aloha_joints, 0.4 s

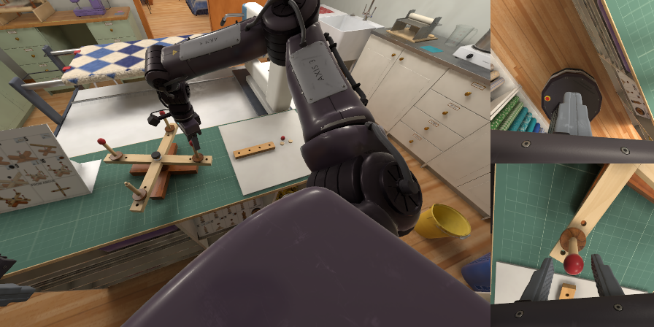R joints 116 31 -126 86 -69 23 59, 553 -204 197, 0 0 -100, 99 -11 0, 46. L joints 141 60 -129 127 -82 22 0, 384 265 263, 0 0 -100, 50 -86 0, 0. Torso joints 774. Base. Head -44 54. Camera 109 -50 655, 42 -41 -81, -69 -72 0
[2.453, 1.051, -2.249, 2.213, -1.426, 0.384, 0.005, 0.00, 2.019, 0.538, -2.193, 1.500, -1.210, 0.403, 1.025, 0.42, 0.774, 0.000, 0.000, 0.000, -0.764, 0.943]

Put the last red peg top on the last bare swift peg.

[2.453, 1.052, -2.248, 2.214, -1.427, 0.384, 0.005, 0.00, 2.059, 0.544, -2.201, 1.507, -1.229, 0.432, 1.003, 0.42, 0.774, 0.000, 0.000, 0.000, -0.763, 0.943]
